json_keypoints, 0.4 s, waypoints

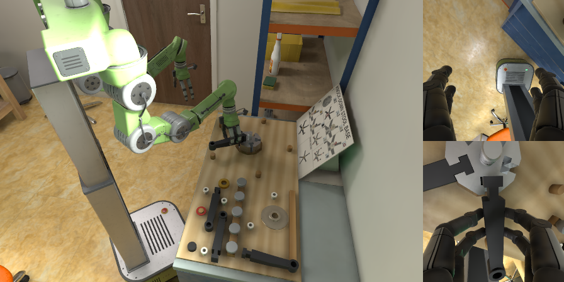R 495 -116 92, -1 -23 -97, -8 -97 23, 25, tips 18 -20 146, 18 21 146, -18 20 145, -18 -19 146. L 427 276 163, 0 0 -100, 0 -100 0, 126, tips 18 74 147, 18 -74 147, -18 -74 147, -18 74 147. Base. Camera -27 -899 991, 33 64 -70, 88 -48 -2
{"right": {"points": [496.4, -88.2, 208.5, 496.6, -94.0, 86.6, 493.1, -137.4, 96.8], "thumb": [17.9, -20.1, 146.3], "index": [18.4, 20.7, 145.6], "middle": [-18.4, 20.2, 145.3], "ring": [-18.4, -19.1, 145.8]}, "left": {"points": [427.1, 275.7, 283.2, 426.9, 202.6, 163.3, 426.8, 348.7, 163.2], "thumb": [18.4, 74.0, 146.6], "index": [18.4, -74.0, 146.6], "middle": [-18.4, -74.0, 146.6], "ring": [-18.4, 74.1, 146.5]}, "base": [0.0, 0.0, 0.000]}

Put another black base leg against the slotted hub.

{"right": {"points": [497.6, -94.6, 209.5, 496.4, -101.7, 88.7, 494.1, -130.9, 94.2], "thumb": [18.0, 13.2, 128.2], "index": [18.4, -23.4, 119.0], "middle": [-18.4, -22.3, 119.7], "ring": [-18.4, 24.2, 118.5]}, "left": {"points": [427.0, 275.3, 283.3, 426.9, 202.3, 163.3, 426.9, 348.4, 163.3], "index": [18.4, -74.1, 146.5], "middle": [-18.4, -74.1, 146.5]}, "base": [-0.1, 0.2, 0.000]}
